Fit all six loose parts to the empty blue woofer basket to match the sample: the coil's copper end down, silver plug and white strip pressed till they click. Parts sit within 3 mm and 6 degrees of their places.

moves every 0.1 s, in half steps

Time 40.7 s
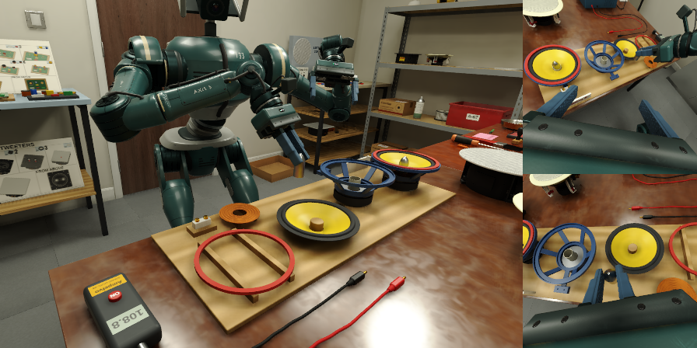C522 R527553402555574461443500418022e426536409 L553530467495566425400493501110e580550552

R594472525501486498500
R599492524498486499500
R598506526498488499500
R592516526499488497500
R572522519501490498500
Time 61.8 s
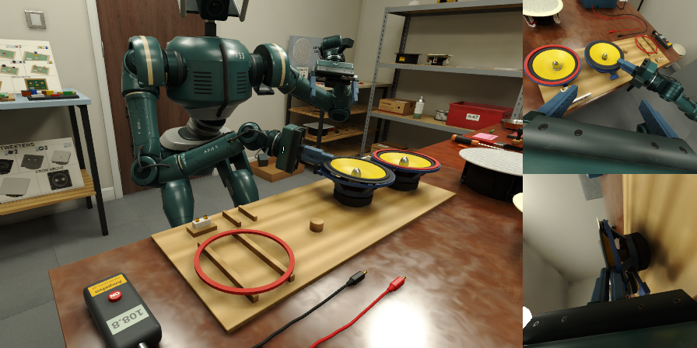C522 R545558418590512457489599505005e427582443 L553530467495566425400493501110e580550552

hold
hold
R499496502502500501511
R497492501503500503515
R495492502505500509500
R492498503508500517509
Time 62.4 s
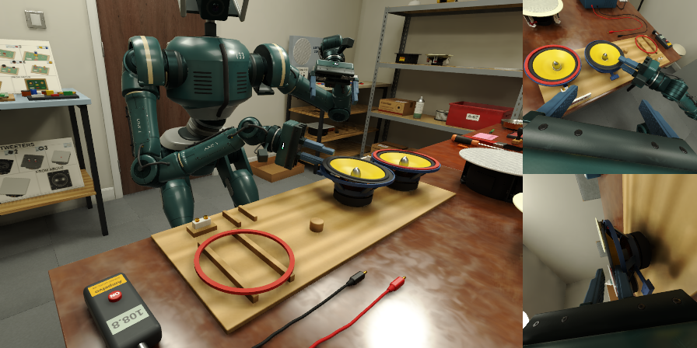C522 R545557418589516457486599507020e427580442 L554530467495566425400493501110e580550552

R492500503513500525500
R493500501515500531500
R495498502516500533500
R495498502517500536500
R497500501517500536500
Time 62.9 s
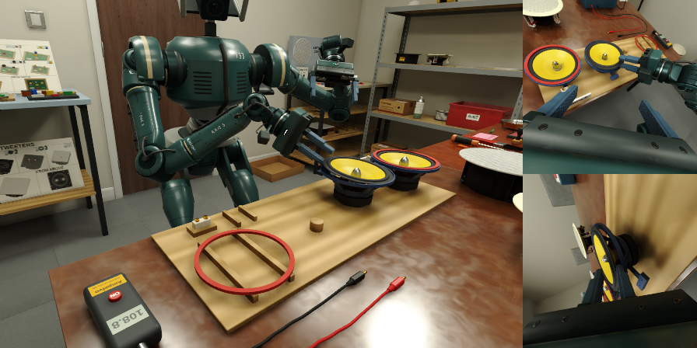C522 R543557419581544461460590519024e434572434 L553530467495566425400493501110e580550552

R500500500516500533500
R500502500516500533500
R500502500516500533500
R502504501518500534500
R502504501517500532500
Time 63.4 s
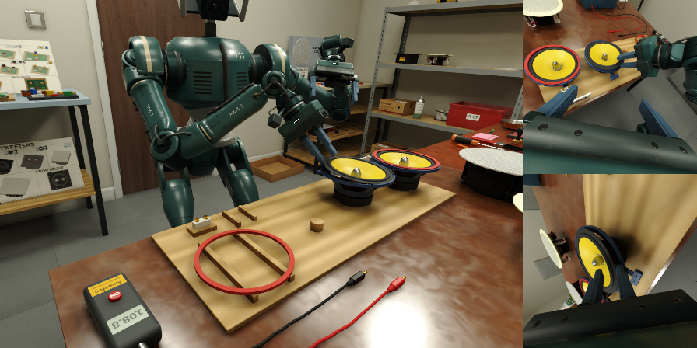C522 R543558419560575471433567532024e447560429 L553530467495566425400493501110e580550552

R500506500515500531500
R498506499512500527500
R497504503509500519500
R494502504506500511500
R489494504
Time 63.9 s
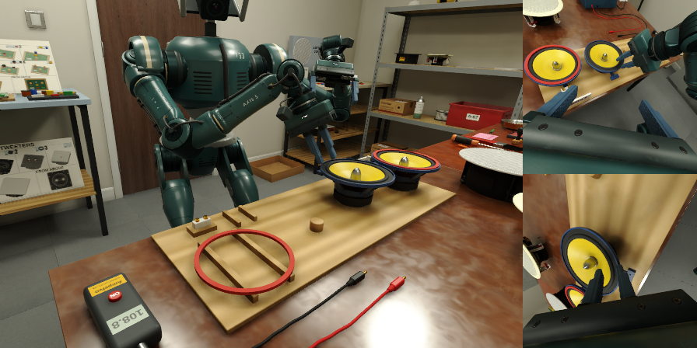C522 R542559419545586478422550537024e454553429 L553530467495566425400493501110e580550552

R483486503499500502503
R471482491497496503500
R459484473491490505500
R448498444483484508500
R441512421477480512500
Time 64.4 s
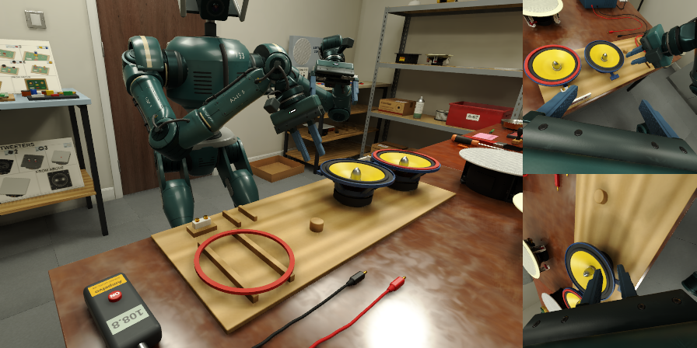C522 R533556414544586475418550528027e448552424 L553530467495566425400493501110e580550552

R435518410476478515500
R435518410476476515500
R435518410474476515500e432498472
R436518408475478513500e432498476
R436518408475478513500e433496479
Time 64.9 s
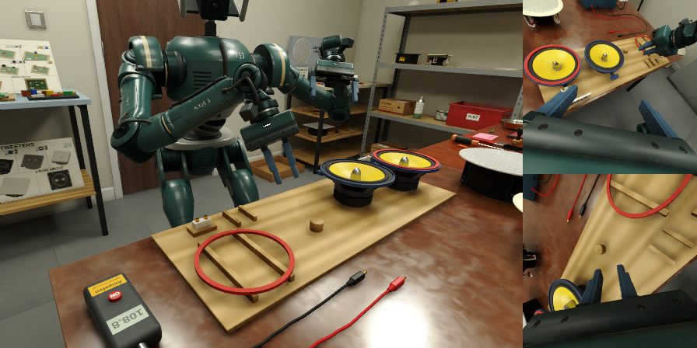C522 R515561387539584463409540497027e430551416 L553530467495566425400493501110e580550552

R435516410474478515500
R435516410474476515500
R435516410476476515500
R435518410476478515500
R437516411474478515500
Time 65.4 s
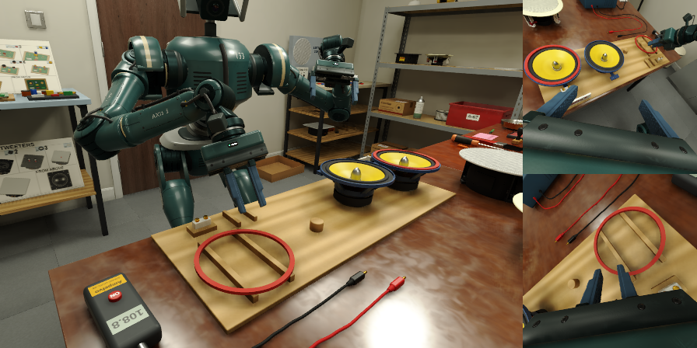C522 R500565366536580453407526472027e412548412 L553530467495566425400493501110e580550552

R437516411474476515500
R437516411475476513500
R440516414476478514500
R445516423477480512500
R459510440483484510500
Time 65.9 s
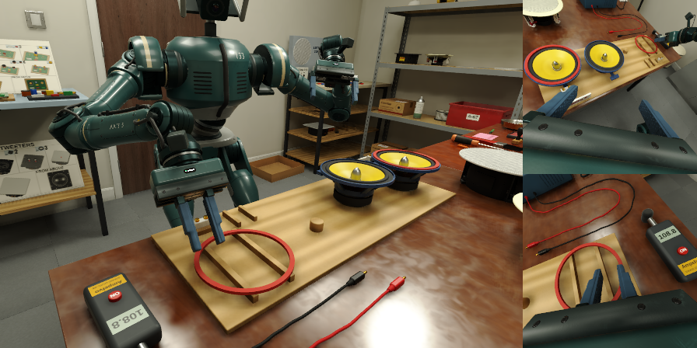C522 R482570341538573443415504448027e400546411 L553530467495566425400493501110e580550552

R470506460488490508500
R487502481
R494502493
hold
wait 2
R509512495
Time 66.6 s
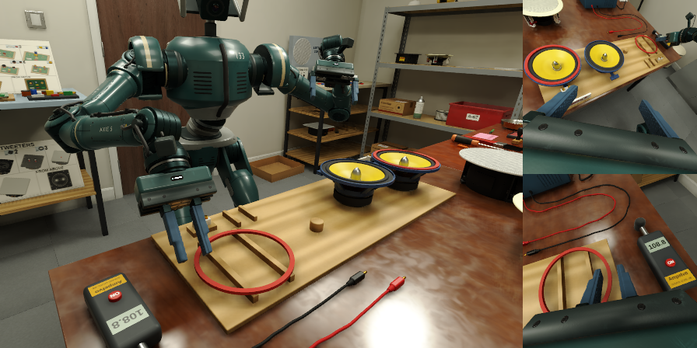C522 R480570337538572441416500446027e398545412 L553530467495566425400493501110e580550552

R516522489
R513526490
R506520496
hold
R500504500
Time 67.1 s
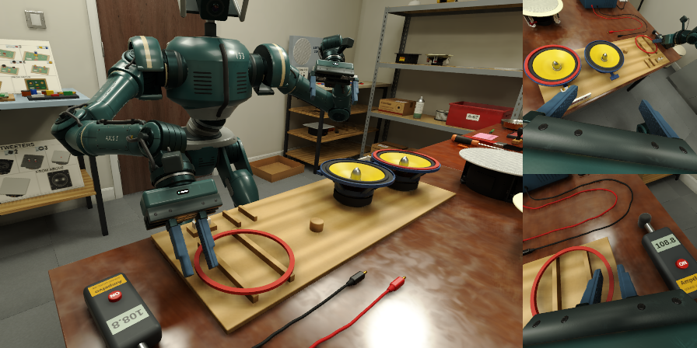C522 R482575336538572442416500446027e401547412 L553530467495566425400493501110e580550552

hold
R500500500
hold
hold
R500500500498500499473
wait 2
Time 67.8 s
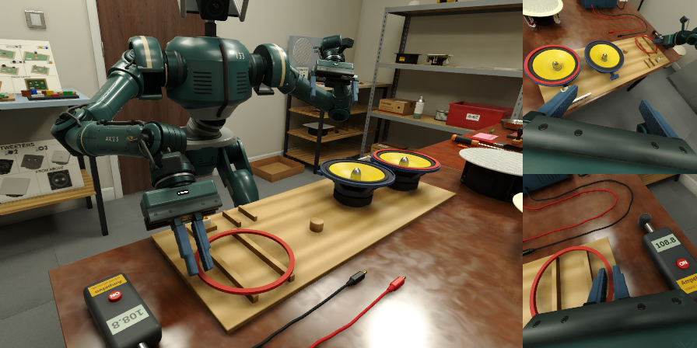C522 R482575336538571441416500446008e401547412 L553530467495566425400493501110e580550552

hold
hold
hold
R502490501
R506472505500498500500
R519452515500494500500
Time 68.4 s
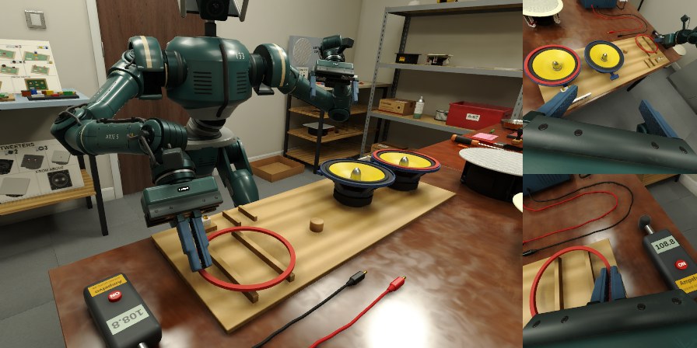C522 R483573336539571441416500445006e401546411 L553530467495566425400493501110e580550552

R536442532502490501500
R556442547502488501500
R570452560500486500500
R578466566500484500500
R581476569500484500500
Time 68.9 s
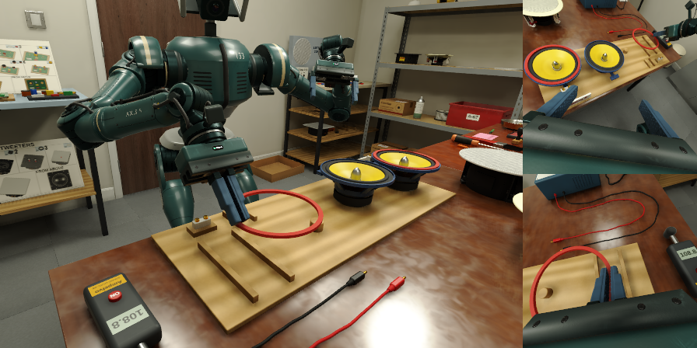C522 R495560347544571445422500437006e407542409 L553530467495566425400493501110e580550552

R583484570500486500500
R584488572501486498500
R582488572501484498500e557506506
R582488572500484500500
R582488572500486500500
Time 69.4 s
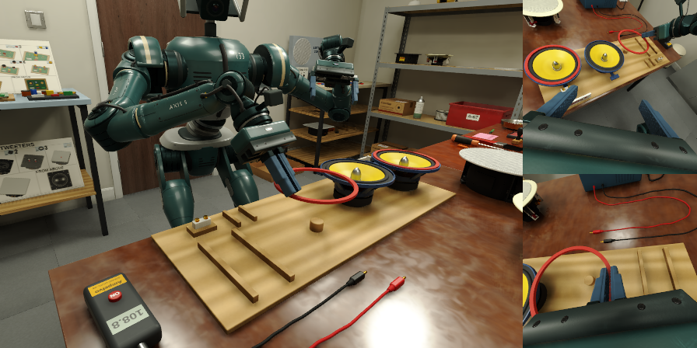C522 R517556366551571452432500427006e422542410 L553530467495566425400493501110e580550552

R582486572500486500500
R582486572500486500500
R582486572500484500500
R579492568501484498500
R574500564501486498500
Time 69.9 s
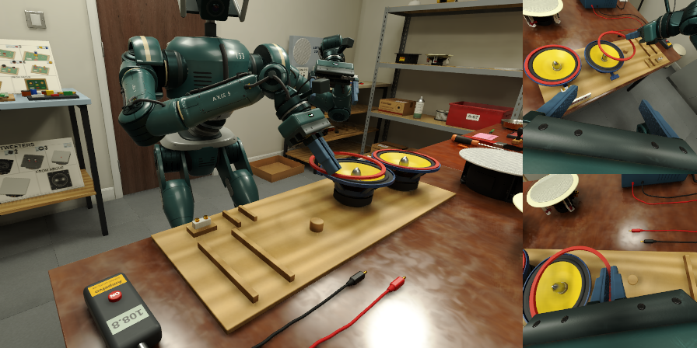C522 R541553387558571460443500418006e438540414 L553530467495566425400493501110e580550552

R558514552500488500500
R534524533
R514524513500496500500
hold
hold
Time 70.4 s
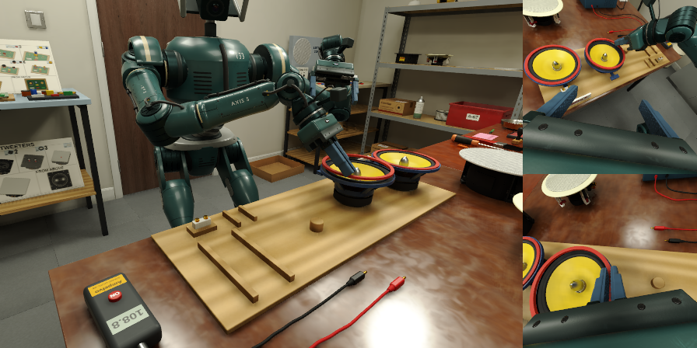C522 R549557394560571464448500414006e445541417 L553530467495566425400493501110e580550552

R500500500
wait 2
R500506500
R500512500
R500512500
hold
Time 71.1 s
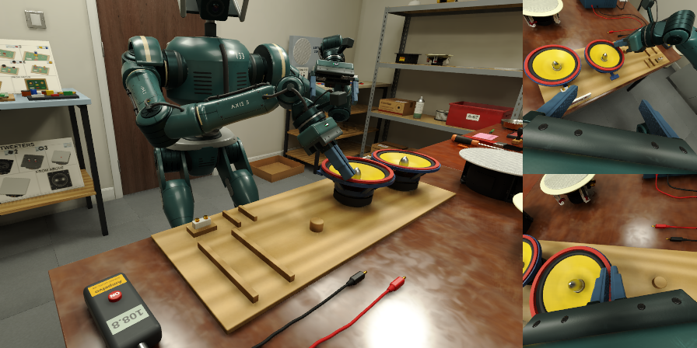C522 R549559394560571464448500414006e444541417 L553530467495566425400493501110e580550552

hold
hold
hold
R500500500500500500510
hold
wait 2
